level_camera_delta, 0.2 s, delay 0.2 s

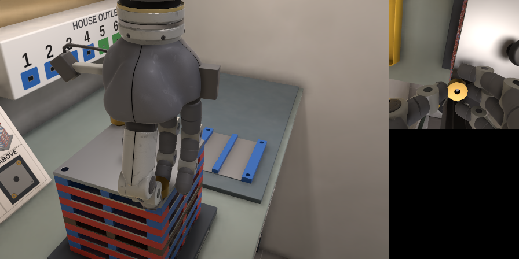R -35 260 312, 0 100 0, 21 0 98, 23, tips 0 -20 174, 30 13 176, 0 26 178, -30 13 175. Base. Camera 462, 2 51 86, 100 -4 0

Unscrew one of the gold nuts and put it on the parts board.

R502499501500408500485t500511496i500500500m500489497r500500500 B500500500
